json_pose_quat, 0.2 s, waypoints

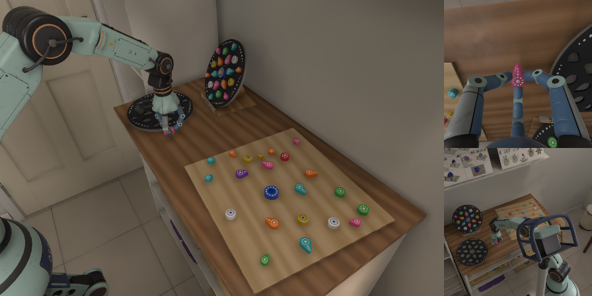R 547 177 63, 0 0 -100, 61 79 0, 21, tips 0 -19 145, 16 10 145, -15 9 145. Base. Camera 241 -664 721, 39 64 -66, 83 -56 -5
{"arm": {"position": [0.547, 0.177, 0.063], "rotation": [0.001, 0.321, 0.947, -0.002], "gripper": 0.021, "thumb": [0.000, -0.019, 0.145], "index": [0.016, 0.010, 0.145], "middle": [-0.015, 0.009, 0.145]}, "base": [0.000, 0.000, 0.000]}

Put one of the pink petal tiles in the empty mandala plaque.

{"arm": {"position": [0.546, 0.241, 0.063], "rotation": [0.000, 0.312, 0.950, 0.002], "gripper": 0.006, "thumb": [0.000, 0.001, 0.134], "index": [-0.010, -0.007, 0.127], "middle": [0.009, -0.005, 0.129]}}
